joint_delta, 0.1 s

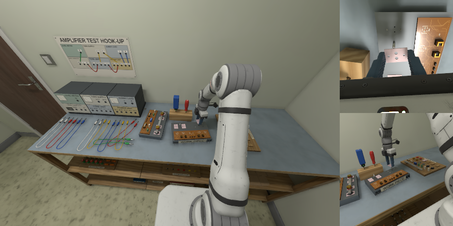R joints 1 34 101 0 44 76, 601 -10 97, 0 0 -100, -97 -23 1, 43. Torso joints 531. Base. Camera 6 158 717, 73 6 -68, 9 -100 0

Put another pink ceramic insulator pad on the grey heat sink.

R481524504507472559494 B500500500
